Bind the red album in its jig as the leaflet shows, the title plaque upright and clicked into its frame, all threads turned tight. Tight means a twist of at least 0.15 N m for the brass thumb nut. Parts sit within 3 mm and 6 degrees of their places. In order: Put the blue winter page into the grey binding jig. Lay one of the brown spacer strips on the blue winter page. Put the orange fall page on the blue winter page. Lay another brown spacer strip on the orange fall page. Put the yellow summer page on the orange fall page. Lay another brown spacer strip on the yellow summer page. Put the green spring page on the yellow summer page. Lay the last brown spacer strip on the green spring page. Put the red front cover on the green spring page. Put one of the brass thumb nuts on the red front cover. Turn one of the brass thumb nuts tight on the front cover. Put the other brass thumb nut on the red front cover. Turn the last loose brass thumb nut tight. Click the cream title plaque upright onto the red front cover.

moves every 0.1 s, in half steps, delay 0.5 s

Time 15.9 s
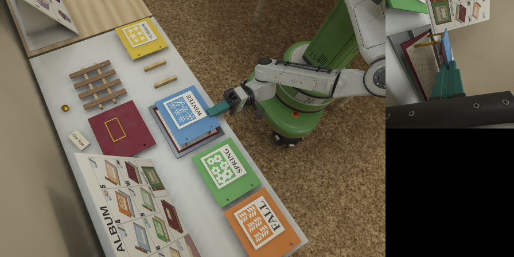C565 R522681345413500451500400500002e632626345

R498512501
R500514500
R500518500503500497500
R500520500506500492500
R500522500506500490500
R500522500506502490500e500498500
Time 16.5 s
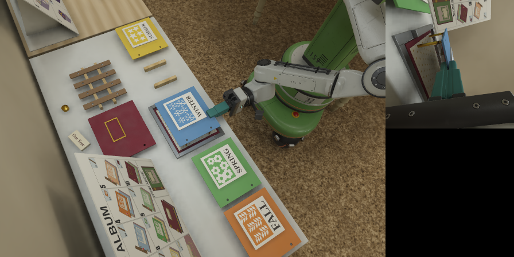C565 R522682345413500451500400500002e632627345

R500514500504502493500e504500501
hold
hold
hold
R500498500500500500510
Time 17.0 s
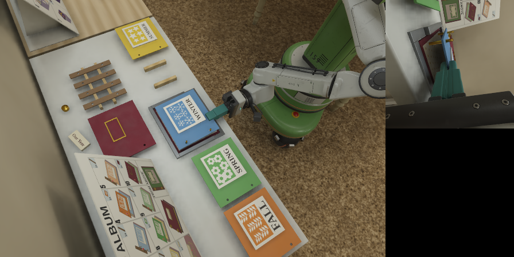C565 R522688345413506451495400497002e630628345

R500498500500500500506
hold
hold
hold
hold
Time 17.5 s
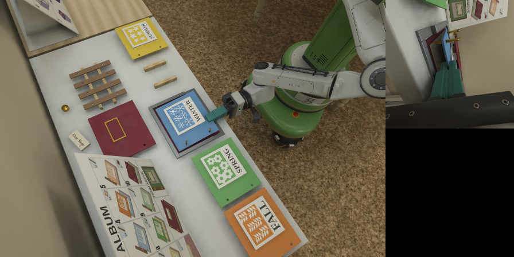C565 R522690345413510451491400495002e631628345

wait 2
R507502504501500496500
R515502510504500493500
R518502512508500490500
R517504510507500488500
R518502512507500488500e509478495
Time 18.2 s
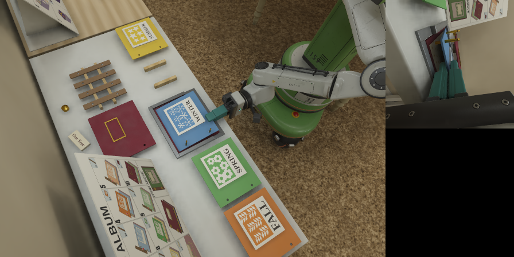C565 R522689345413510451491400495006e631627345

R520496511507500488500e515480500
R511470511505500482500e508456492
R499448513504504478500e505440488
R497460511502504485500e533480506
Re558538532
